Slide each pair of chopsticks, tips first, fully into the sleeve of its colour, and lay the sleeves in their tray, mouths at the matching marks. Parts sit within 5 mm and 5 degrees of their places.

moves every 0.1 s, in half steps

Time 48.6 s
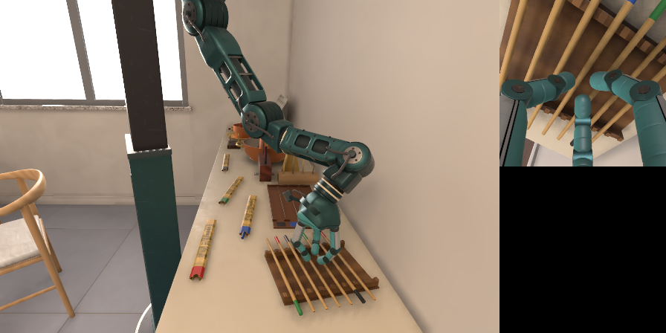C520 R539605382500600500598500521019t500482653i515509653m485509652e509533429

R500526500
R500514500
hold
hold
Rt500509500i494497500m506497500
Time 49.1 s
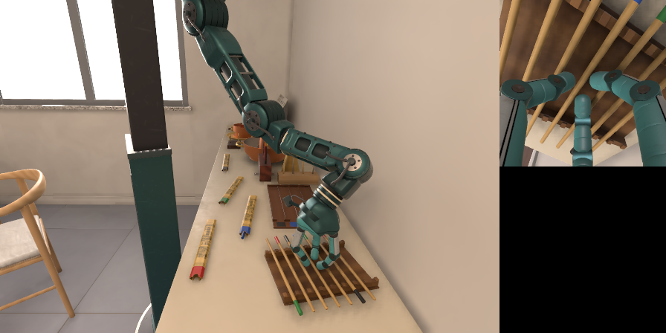C520 R540607382500600500598500520019t500482653i515509653m485509652e510532428

Rt500513497
Rt500514496i494497500
Rt500513494m503498500
Rt500515492i496498499m504497499
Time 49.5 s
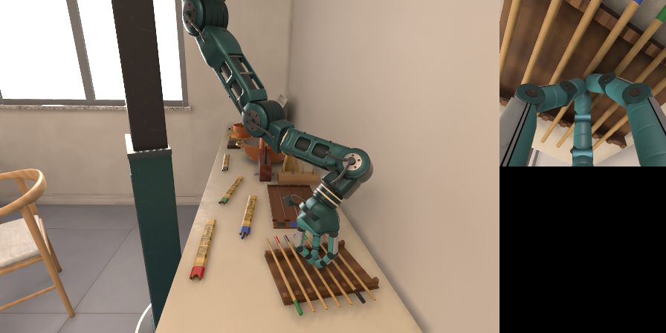C520 R540607381500600500598500520003t500496650i511506653m489506653e510532428

Rt500515492i495497498m506497499
Rt500515492i493496496m508495497
Rt500515491i491495495m510495495
Rt500517489
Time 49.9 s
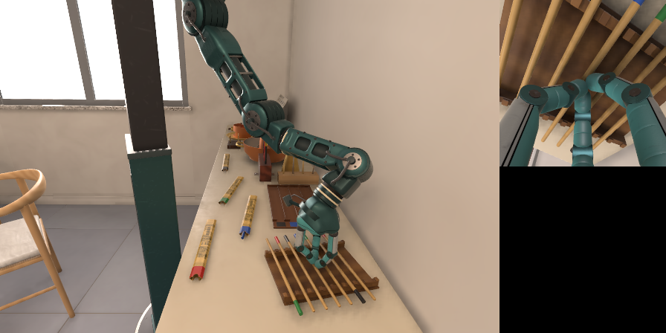C520 R540607381500600500598500520002t500497650i511506654m489506654e510532428

Rm509495495
hold
hold
R499482498500502500500
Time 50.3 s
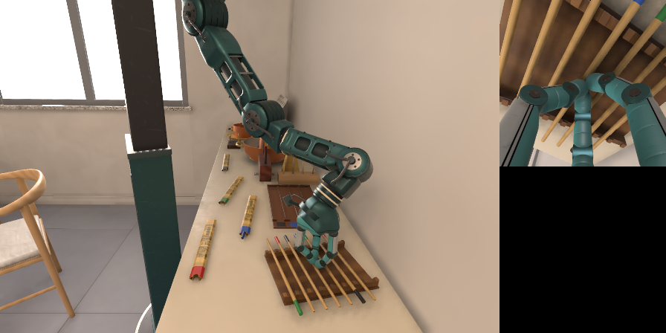C520 R540607381500600500598500520002t500497650i511506654m489506654e510532428

R499460496499508498500
R505452475491524489500
R508460454485542479500
R510472444484554475500
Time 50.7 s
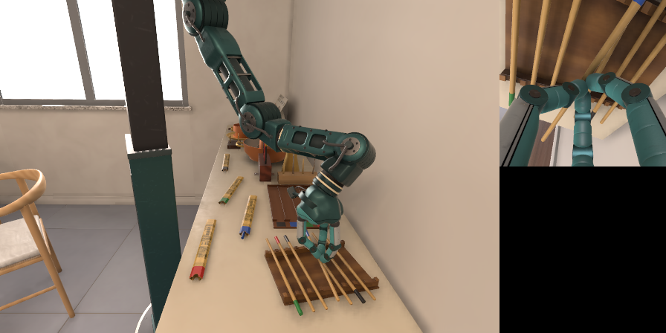C520 R541598375509599491600491499002t500497650i511506654m489506654e508533427

R506484445485558473500
R499494453489558475500
R496500461492560475500
R491502471496560477500
